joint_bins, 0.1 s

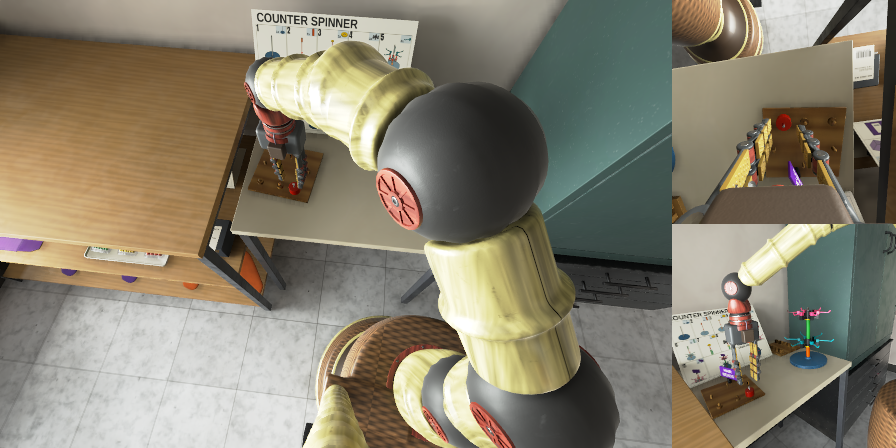R joints -47 8 34 81 0 56 -135, 431 425 81, 0 0 -100, -3 100 0, 41. Torso joints 3. Base. Camera 34 210 731, 41 10 -91, 24 -97 0

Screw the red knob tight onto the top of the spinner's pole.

128 128 128 128 128 127 128 78 128 128 128 128
